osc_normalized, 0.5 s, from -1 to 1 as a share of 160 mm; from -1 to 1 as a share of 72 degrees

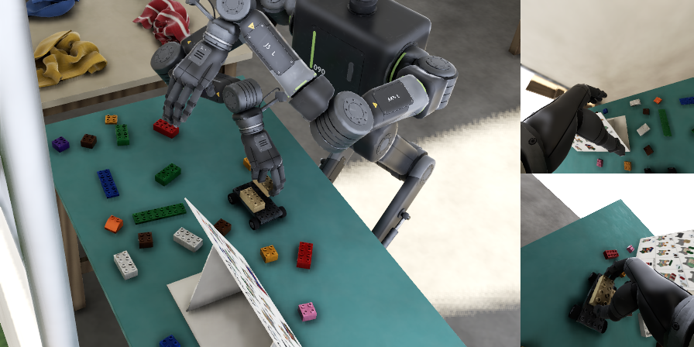R 299 2 89, 0 0 -100, 22 98 0, 58, tips 16 10 124, 24 83 126, 7 83 125, -10 43 56, -22 42 51. L 500 -59 397, 0 0 -100, -100 0 0, 96, tips 15 12 123, 21 -106 124, 4 -106 125, -13 -107 122, -28 -104 102. Base. Camera 1318 796 1341, -57 -45 -69, -68 73 8

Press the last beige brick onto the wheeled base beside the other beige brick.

[0.022, 0.001, -0.151, 0.000, 0.000, -0.011, 0.10, 0.000, 0.000, 0.000, 0.000, 0.000, 0.000, 0.000, 0.000, 0.000, 0.000, 0.000, 0.000, 0.000, 0.000, 0.000, 0.000, 0.000, 0.000, 0.000, 0.000, 0.000, -1.00, 0.000, 0.000, 0.000, 0.000, 0.000, 0.000, 0.000, 0.000, 0.000, 0.000, 0.000, 0.000, 0.000, 0.000, 0.000, 0.000, 0.000, 0.000]
